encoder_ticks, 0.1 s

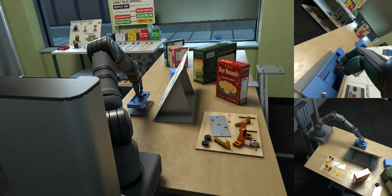R joints -29 44 -21 81 16 19 5, 634 135 90, 2 3 -100, 100 1 2, 4, tips 13 30 104, 18 49 105, 3 45 106. Torso joints 470. Base. Camera -437 -282 586, 86 30 -41, 29 -95 -9
1722,2554,1806,2974,2227,2264,2103,4,13,30,104,18,49,105,3,45,106,470,0,0,2048

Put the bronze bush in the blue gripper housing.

1723,2562,1810,2975,2229,2255,2103,0,13,35,103,18,47,105,4,42,104,470,0,0,2048
